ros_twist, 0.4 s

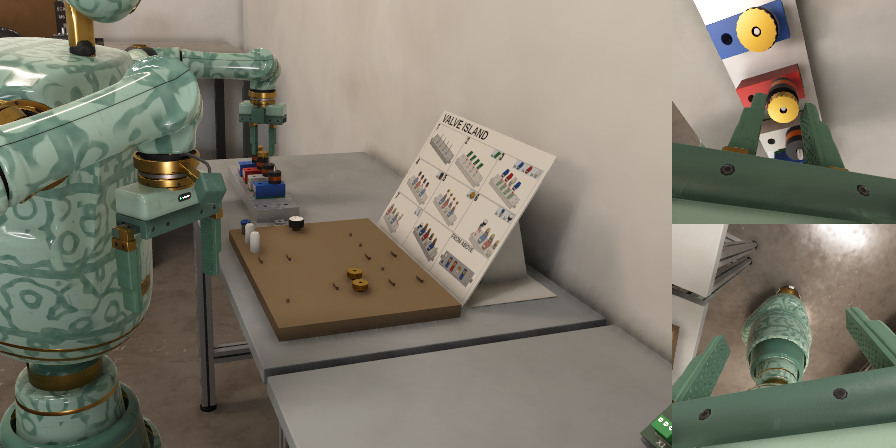R 311 -340 182, 0 0 -100, -50 -86 0, 110. L 255 655 90, 0 0 -100, 99 -14 0, 33. Base. Camera 531 -1057 520, -5 94 -34, 100 6 3

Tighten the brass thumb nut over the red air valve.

right_twist: {linear: {x: 0.000, y: 0.000, z: 0.000}, angular: {x: 0.00, y: 0.00, z: 0.00}}
right_gripper: {position: 0.110}
left_twist: {linear: {x: 0.001, y: -0.001, z: 0.001}, angular: {x: 0.01, y: 0.00, z: 0.10}}
left_gripper: {position: 0.000}
cmd_vel: {linear: {x: 0.000, y: 0.000}, angular: {z: 0.000}}
